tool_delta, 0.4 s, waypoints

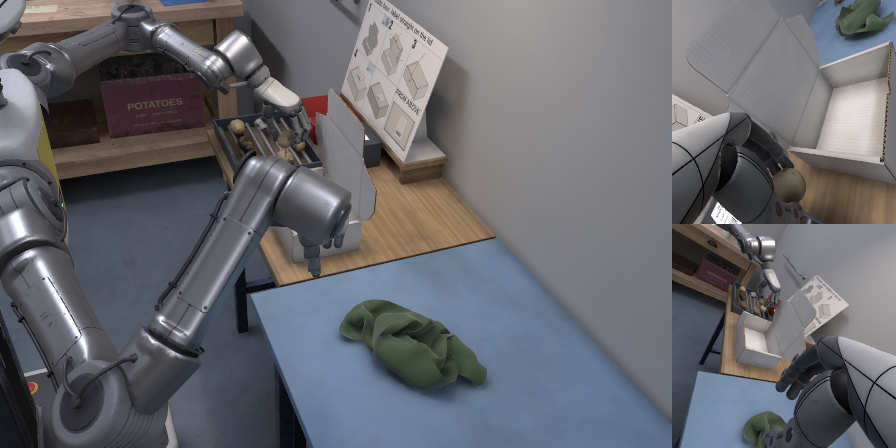R 0 652 782, 2 99 14, 15 -14 98, 43, tips 14 21 134, 25 81 136, 6 81 135, -11 81 131. L -86 787 1373, 9 99 9, -93 5 36, 35, tips 14 -24 134, 25 -74 135, 7 -77 135, -11 -72 131. Base. Camera 924, 3 60 80, 100 -4 0

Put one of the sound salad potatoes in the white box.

R500500500500500500501t500500500i500500500m500500500r500500500 L591413498507494554485t500490498i499505499m500503499r500501500 B500500500
